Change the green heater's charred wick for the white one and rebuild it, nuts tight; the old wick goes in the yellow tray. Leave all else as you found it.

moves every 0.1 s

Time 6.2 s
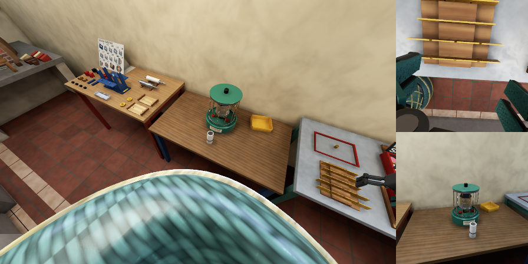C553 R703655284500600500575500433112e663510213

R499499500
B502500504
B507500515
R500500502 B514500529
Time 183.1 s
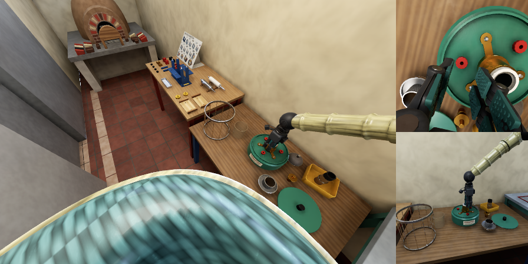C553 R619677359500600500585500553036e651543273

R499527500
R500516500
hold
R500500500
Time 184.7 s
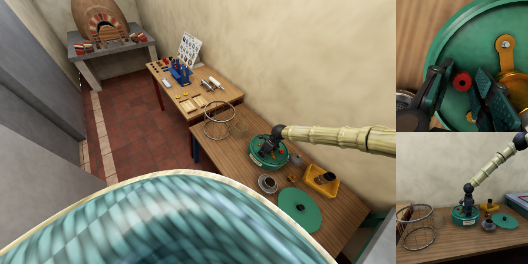C553 R619698359500600500584500555035e650558279

hold
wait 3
R500500500500500500492
hold
hold
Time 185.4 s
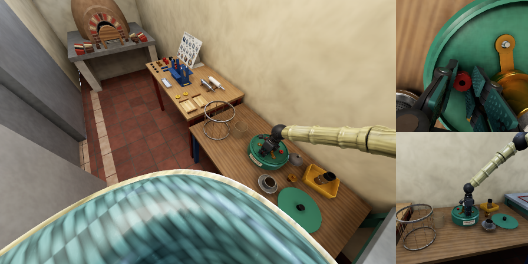C553 R619698359500600500584500555023e650558279

R499490500
R500481500500497500500
R503478497500483500500
R506483493500468500500e511493484
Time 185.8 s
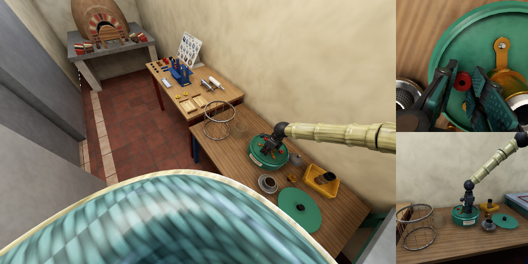C553 R620690358500600500573500569023e651553277

R508490491500457500500e514501481
R508496490500452500500e514509482
R510498491500450500500e514512482
R510499492500450500500e512511484
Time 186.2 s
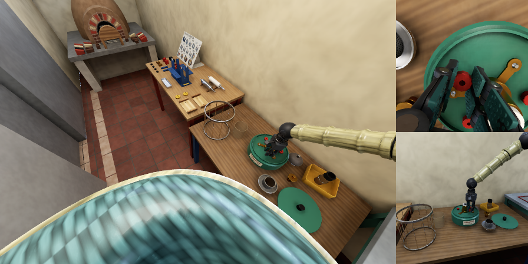C553 R624688354500600500509500600023e657555268

R510499493500450500500e509506487
R511499494500451500500e508503487
R512499495500451500500e507504489
R512499495500453500500e507505489
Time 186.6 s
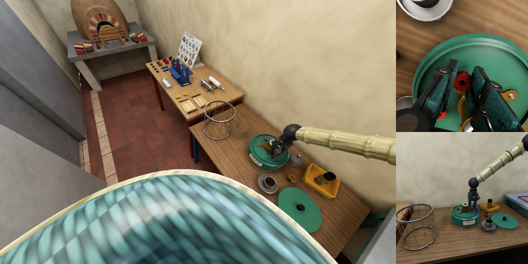C553 R629688351500600500439500579023e661558263

R512498496500453500500e506503490
R512499496500452500500e505505492
R512499497500454500500e505503491
R510499498500462500500e504504493
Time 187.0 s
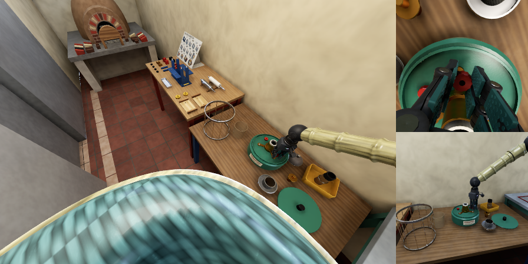C553 R634688350500600500402500521023e663559258

R508499499500472500500e503504495
R504499499500485500500
R501499500
R500500501500499499500
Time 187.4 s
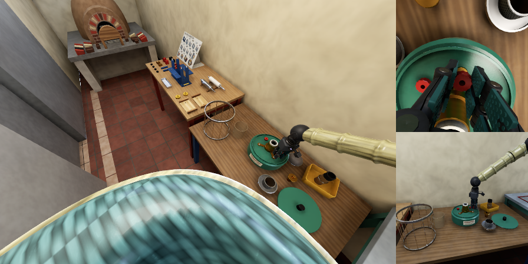C553 R636687349500600500400500502023e664560257

hold
hold
R499505502
R499511505
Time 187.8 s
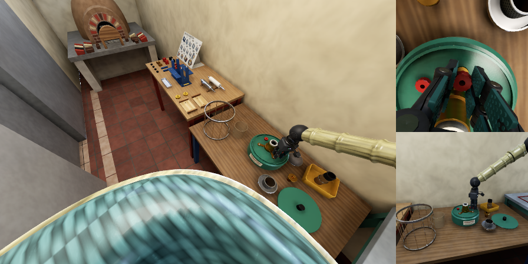C553 R636689350500600500400500502023e663560258

R499513505
R499512504
R499509502
R499507501
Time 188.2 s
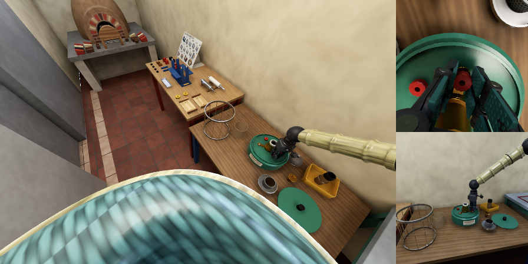C553 R635694352500600500400500502023e662564261

R500506500e501506498
R500506500
hold
hold
R500502500
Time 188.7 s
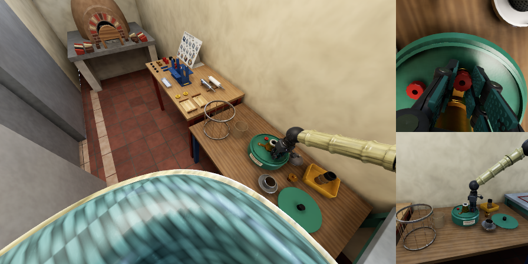C553 R636695352500600500400500502023e662565261

hold
R500502500500503500500
R500502500500521500500
R500502500500540500500e499499502
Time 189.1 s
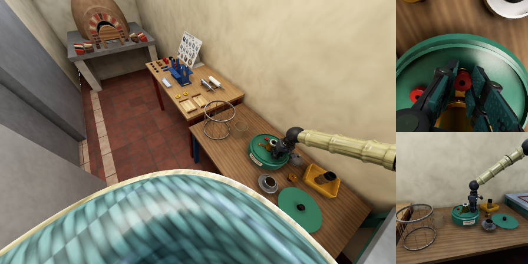C553 R636695352500600500403500523023e662564261

R499502500500548500500e495489508
R500502500500550500500e488476518
R500502500500551500500
R500502500500552500500
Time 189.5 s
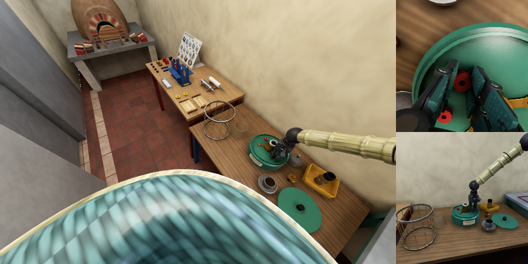C553 R636696352500600500445500584023e659558266

R500502500500552500500e493492510
R500502500500552500500
R500502500500553500500e493492509
R500502500499553500500e493493509
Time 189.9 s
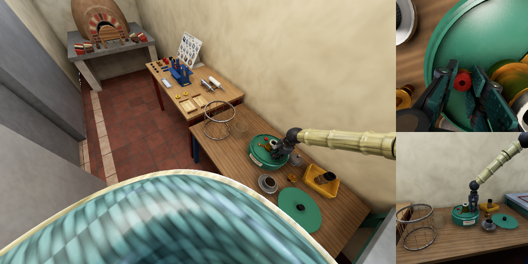C553 R636695352500600500521500598023e656553270

R500502500500553500500
R500502500500553500500e491491511
R500502500499553500500
R500502500499553500500e489490512
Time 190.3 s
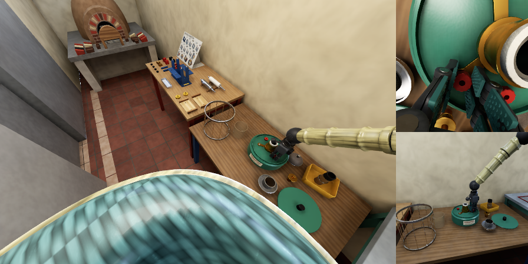C553 R636696352500600500585500553023e652548274

R500502500499554500500
R500502500499555500500e486488514
R500502500499555500500
R500502500500555500500e484490516
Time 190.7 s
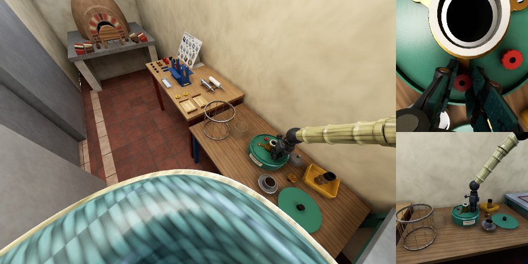C553 R635696352500600500596500474023e646543280

R500502500499557500500
R500502500499558500500
R501502500500558500500
R501503500500557500500e476489519
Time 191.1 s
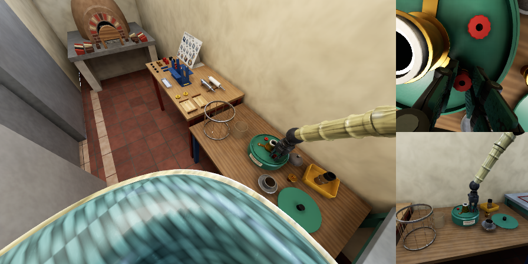C553 R636696352500600501542501409023e636536288

R501503500499557500500
R501503500499557500500e474493520
R501503499499558499500
R501503499499558499500e473495519
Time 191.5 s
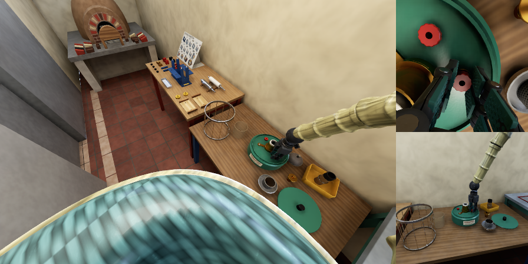C553 R635696352500600501458500409023e625532296

R501503499499557500500
R501503499499547500500
R501503499499524499500
hold
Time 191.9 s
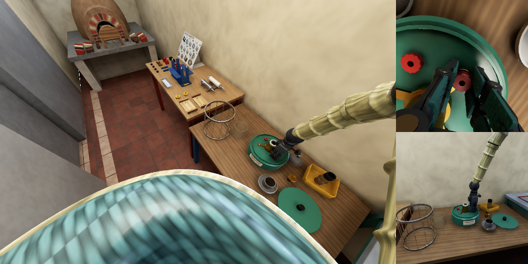C553 R636696352500600500417500444022e617531301

hold
R503502497500476500510
R505501496500452500500e526505484
R504501498500443500500e528507482
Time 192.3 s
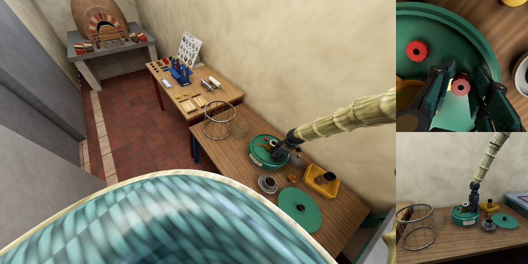C553 R637696351500600500451500413033e622532298

R498500502500443500500e524508484
R493499502500442500500
R493499501500444500500e522508484
R495500498500443500500e524510482
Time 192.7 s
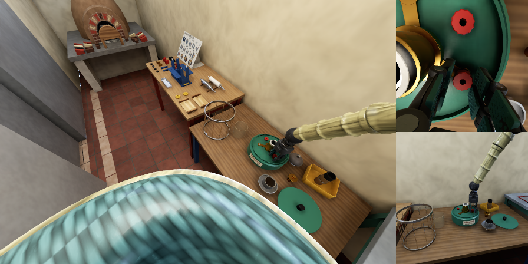C553 R635696351500600500535500406033e633535291

R498500496500444500500e525511480
R500500496500443500500e526514479
R501500498500443501500
R503500499500444501500
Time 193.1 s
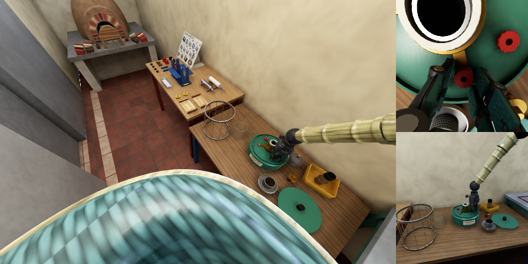C553 R635696350500600499594500467033e643540282

R503500499501446500500
R503500500501447500500e517513483
R502500501500448500500
R502500502500448500500e517519483
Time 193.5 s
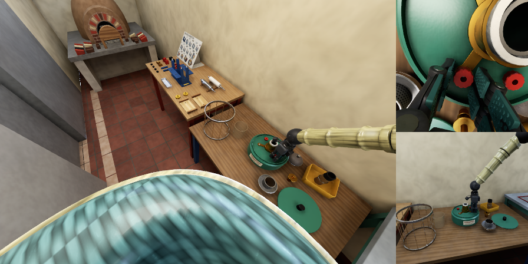C553 R636696350500600500589500545033e651547275

R502499503500448500500e517520482
R501501502500449500500
R499500503501448500500e508513491
R497500503500448500500
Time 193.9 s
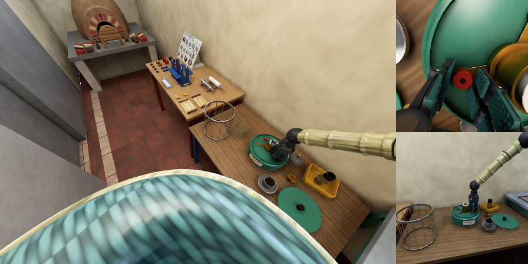C553 R636696351500600500531500595033e656554269

R496500502500448500500e505510494
R494500501500448500500e505510494
R494500498500448500500e505509494
R496499496500449500500e505505493
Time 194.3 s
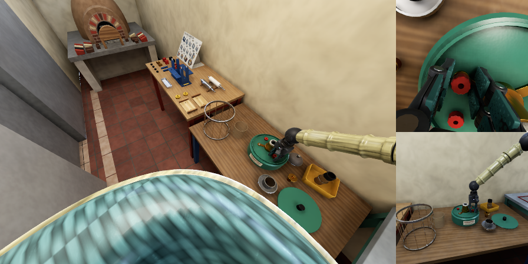C553 R634696351501600500454501589033e658558267

R498500497500449501500e505506493
R501500498500450501500
R503500500500450500500e504506494
R502500503501450500500
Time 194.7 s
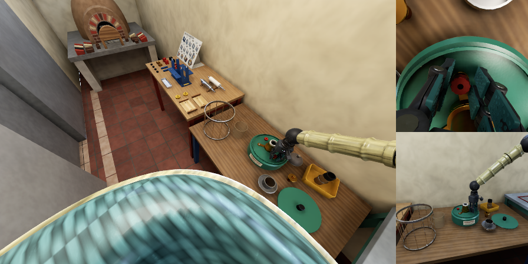C553 R635696351500600500405500532033e660560264

R502500505500458500500e502507497
R502499503500477500500
R500500501500501500482e495491507
R499500500500528500500e486475519
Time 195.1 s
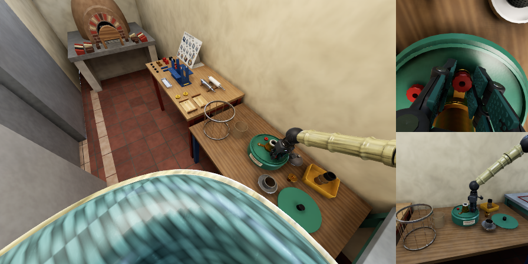C553 R635696352500600500401500514023e659560265

R499499501500545500500
R499499500500551500500
R500499500500552500500
R500499500499553500500e491488510
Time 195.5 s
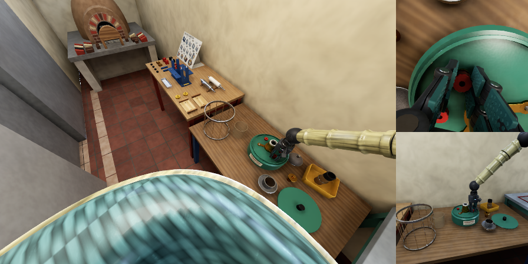C553 R635696352500600500438500579022e654552271

R499499500499553500500
R499499500500553500500e490489511
R499499500499553500500
R499499500499554500500e487487513
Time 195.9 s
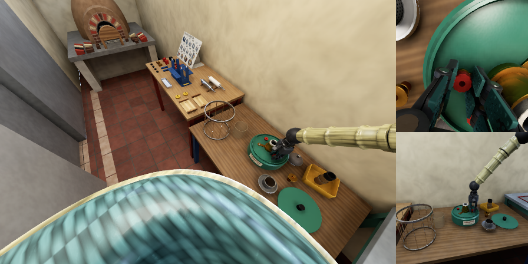C553 R635696352500600500514500599022e650547276

R499499500499554500500
R499499500499553500500e485487514
R499499500499554500500
R499500500499556500500
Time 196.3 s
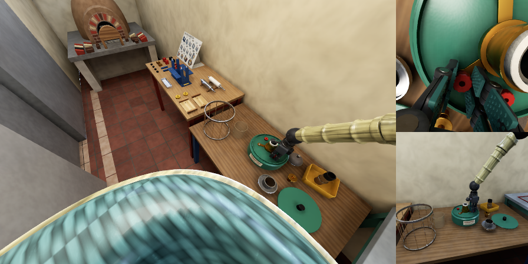C553 R635696352500600501583500557022e643541283

R499500500499558500500e479487518
R499500500499559500500
R500500500499558500500
R500500500499558500500
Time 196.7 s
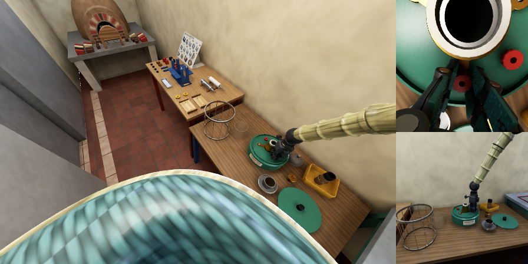C553 R635696352500600500596500472022e633535291

R500500500499559500500
R500500500499559500500e475493517
R500500500500558500500
R500500500500555500500
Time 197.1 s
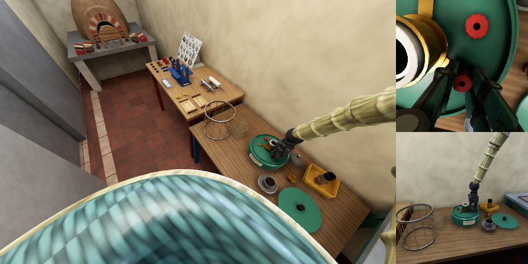C553 R635696352500600500538501407022e621532299

R500500500500533500500
R500500500500511500500
hold
hold
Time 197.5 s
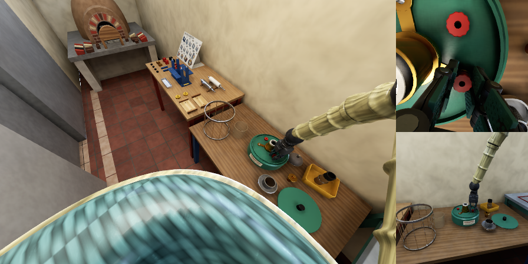C553 R635696352500600500519500402022e617531302

R498500498500475500510
R495500496500450500500e521502486
R497500495500442500500e527504482
R501499497500441500500e529507480
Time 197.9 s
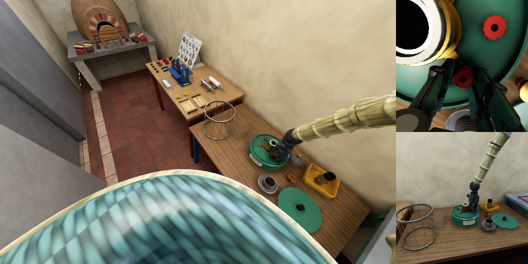C553 R634696351500600500578500437032e624532297

R503500499500441500500
R503500499500442500500
R503499500500442500500
R503500501500442501500
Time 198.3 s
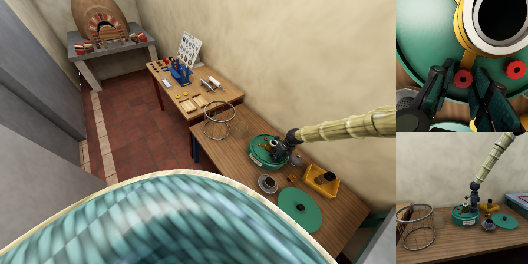C553 R636696350500600500598500522032e636536288

R502500501500443501500e528518477
R502500502501444500500
R501500503501446500500
R499500503500446500500e517517485
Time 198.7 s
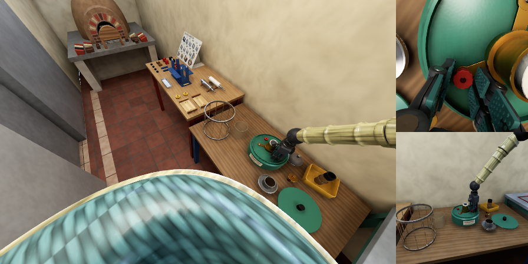C553 R637696351500600500548500588032e646543279

R497500503500446500500
R495500502500446500500
R494499500501445500500e511512489
R494500497500446500500e513512485
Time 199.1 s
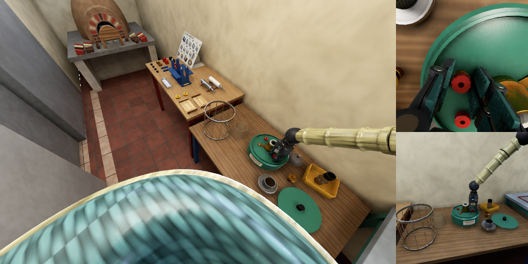C553 R635696351500600500467500595033e652549274

R497500496500447500500e514516484
R500500497500448501500e513514484
R501500499500449501500
R502500503501451500500e507510491
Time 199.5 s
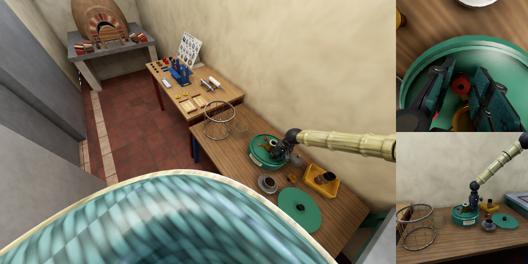C553 R634696351500600500410500543033e657555268

R502500505500452500500e512523484
R502500504500466500500e510522487
R502501501500486500483
R500500501500513500500e496491505
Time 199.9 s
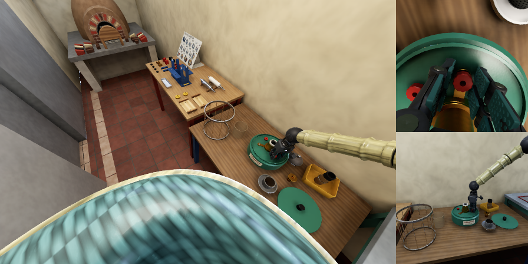C553 R635696352500600500400500508027e660562264

R499499500500537500500
R500499501500550499500e494489508
R500499501500553499500
R500499501500552500500e494491508
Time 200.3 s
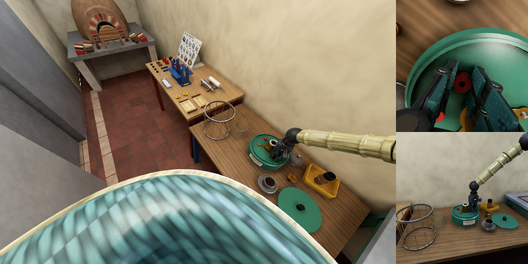C553 R635696352500600500431500573024e657557268

R500499501500552500500e495491506
R500499501500552500500
R500499501500553500500e493489508
R500499501500552500500
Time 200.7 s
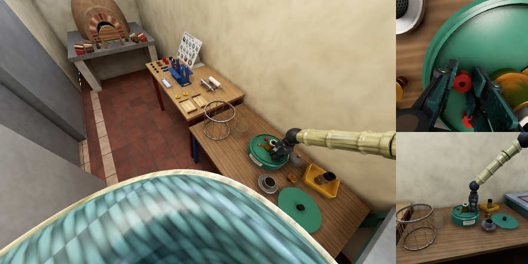C553 R635697352500600500503500600024e655553271

R500499501499552500500e491489510
R500499501499553500500e490489511
R500499501499553500500e489487511
R500499501499554500500e487487513
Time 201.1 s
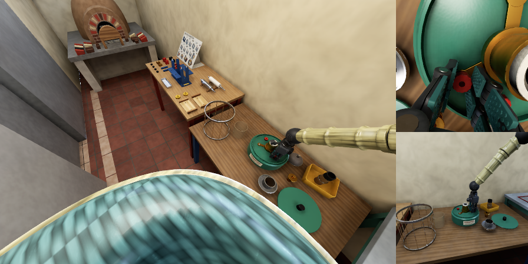C553 R635697352500600500574500567024e650548276

R500499501499555500500e486487514
R500499501499555500500
R500499501499555500500e483487516
R500499501499556500500
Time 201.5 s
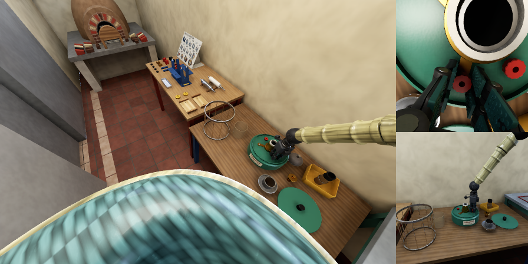C553 R635697352499600500600501490024e644542282

R500499500500557500500e478484518
R500499500500558499500
R500499500499558500500e475486519
R500499500499558500500e476491519
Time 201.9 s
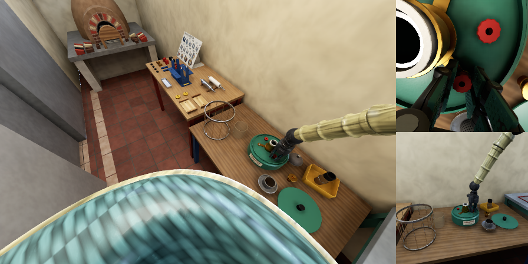C553 R635697352499600501555501417024e634536290

R500499500499557499500
R500499500499556499500
R500499500499558500500e474492517
R500499500499558500500
